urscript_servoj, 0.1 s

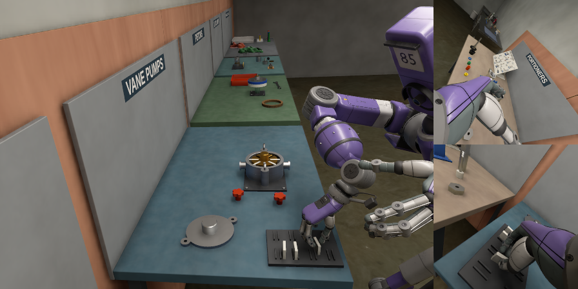R joints 136 1 -109 115 -121 76 -70, 417 125 49, 0 0 -100, 98 20 0, 12, tips 15 33 124, 24 60 125, 6 60 126, -10 41 66. L joints 115 109 -38 140 -111 80 -26, 400 406 397, 95 -20 -22, -13 -95 29, 96, tips 15 12 123, 21 -106 124, 4 -106 125, -13 -107 122. Torso joints 369. Base. Camera 572 873 698, 13 -90 -42, -99 -12 -6
servoj([2.3685, 0.0236, -1.9005, 2.0059, -2.1143, 1.3348, -1.2194]) # right
rq_move(223) # right
set_thumb([0.015, 0.033, 0.124]) # right
set_index([0.024, 0.060, 0.125]) # right
set_middle([0.006, 0.060, 0.126]) # right
set_ring([-0.010, 0.041, 0.066]) # right
servoj([2.0040, 1.9054, -0.6573, 2.4495, -1.9406, 1.4022, -0.4602]) # left
rq_move(0) # left
set_thumb([0.015, 0.012, 0.123]) # left
set_index([0.021, -0.106, 0.124]) # left
set_middle([0.004, -0.106, 0.125]) # left
set_ring([-0.013, -0.107, 0.122]) # left
set_torso([0.369])
set_base([0.000, 0.000, 0.0000])

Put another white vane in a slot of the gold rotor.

servoj([2.3635, 0.0217, -1.9057, 2.0052, -2.1218, 1.3333, -1.2150]) # right
rq_move(243) # right
set_thumb([0.015, 0.036, 0.124]) # right
set_index([0.024, 0.057, 0.125]) # right
set_middle([0.006, 0.055, 0.125]) # right
set_ring([-0.010, 0.041, 0.065]) # right
